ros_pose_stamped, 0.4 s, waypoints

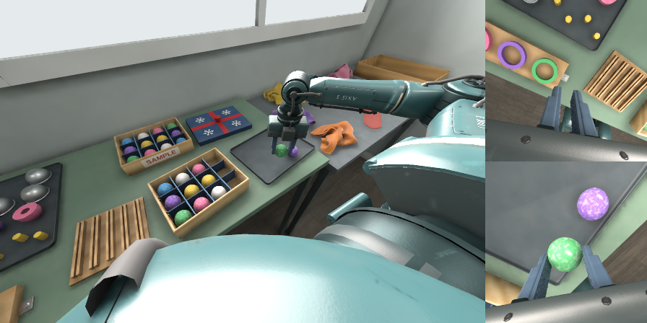R 376 -347 76, -1 -1 -100, -56 -83 1, 44. L 370 379 224, 0 0 -100, 33 -94 0, 15. Base. Head -29 48. Camera 98 -39 456, 58 -33 -74, -49 -87 0
right_pose: {position: {x: 0.3758, y: -0.3467, z: 0.0763}, orientation: {x: 0.956, y: -0.292, z: -0.003, w: 0.005}}
right_gripper: {position: 0.0435}
left_pose: {position: {x: 0.3696, y: 0.3791, z: 0.2241}, orientation: {x: -0.986, y: -0.168, z: 0.001, w: 0.000}}
left_gripper: {position: 0.0147}
base: {forward: 0.0000, left: 0.0000, turn_left: 0.000}
head: {pan: -0.514, tilt: 0.837}

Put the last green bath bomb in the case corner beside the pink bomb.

right_pose: {position: {x: 0.4159, y: -0.2671, z: 0.1005}, orientation: {x: 0.956, y: -0.292, z: -0.003, w: 0.006}}
right_gripper: {position: 0.0407}
left_pose: {position: {x: 0.3700, y: 0.3791, z: 0.2239}, orientation: {x: -0.986, y: -0.168, z: 0.001, w: 0.000}}
base: {forward: 0.0001, left: -0.0002, turn_left: 0.000}
head: {pan: -0.512, tilt: 0.837}
